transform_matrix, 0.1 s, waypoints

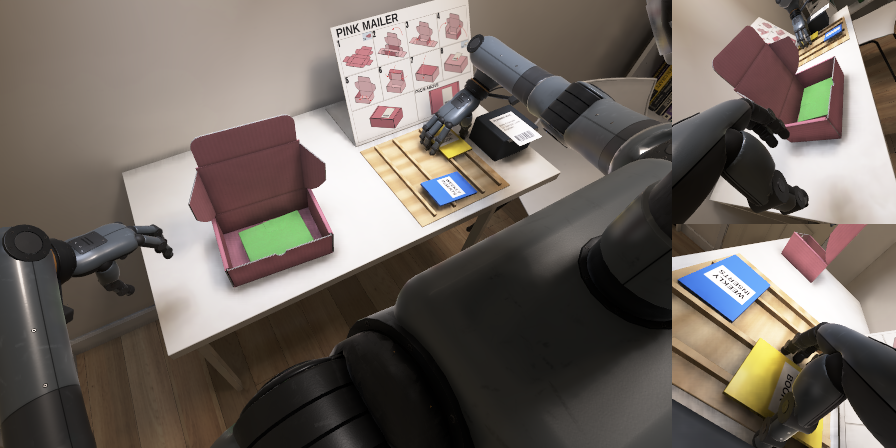R 587 -418 797, 1 4 -100, 1 100 4, 96, tips 17 -10 123, 29 103 124, 6 103 124, -18 103 121. L 476 365 937, 8 -13 -99, -47 87 -15, 65, tips 16 -6 123, 27 -88 125, 6 -88 124, -13 -40 66. Base. Camera 42 225 1501, 52 -28 -81, -48 -88 0
right matrix: -1.000 0.009 0.013 0.587 0.010 0.999 0.037 -0.418 -0.013 0.038 -0.999 0.797; gripper: 0.096; thumb: 0.017 -0.010 0.123; index: 0.029 0.103 0.124; middle: 0.006 0.103 0.124; ring: -0.018 0.103 0.121
left matrix: -0.877 -0.474 0.078 0.476 -0.480 0.868 -0.125 0.365 -0.009 -0.148 -0.989 0.937; gripper: 0.065; thumb: 0.016 -0.006 0.123; index: 0.027 -0.088 0.125; middle: 0.006 -0.088 0.124; ring: -0.013 -0.040 0.066
base: 0.000 0.000 0.000

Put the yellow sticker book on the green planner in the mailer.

right matrix: -1.000 0.009 0.006 0.587 0.009 0.999 0.031 -0.418 -0.006 0.031 -1.000 0.801; gripper: 0.081; thumb: 0.017 -0.007 0.124; index: 0.028 0.089 0.125; middle: 0.006 0.091 0.125; ring: -0.017 0.089 0.121
left matrix: -0.877 -0.474 0.078 0.477 -0.480 0.868 -0.125 0.364 -0.008 -0.147 -0.989 0.937; thumb: 0.017 -0.006 0.123
